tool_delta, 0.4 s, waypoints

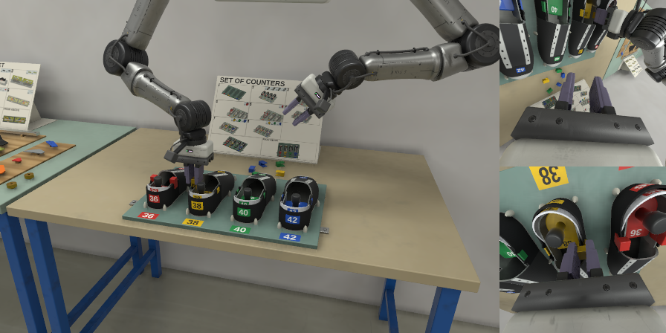R -143 447 959, -1 100 -2, -97 0 24, 14. L 116 272 976, -69 71 17, -68 -71 17, 27. Base. Camera 538, 1 39 92, 100 -2 0

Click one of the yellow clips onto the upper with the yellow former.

R499500520500500500486 L500500500
